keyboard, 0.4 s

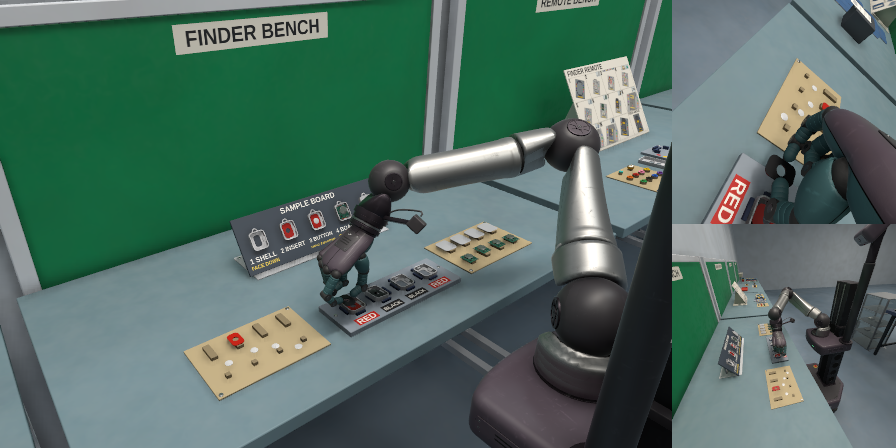R 9 572 801, -1 100 0, -79 0 -61, 9, tips 18 30 107, 18 63 108, 6 45 63, -10 42 56, -22 42 51. Base. Camera 625, -1 46 89, 100 1 0

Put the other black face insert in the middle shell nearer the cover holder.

> d67 f5 w67 e1 x9
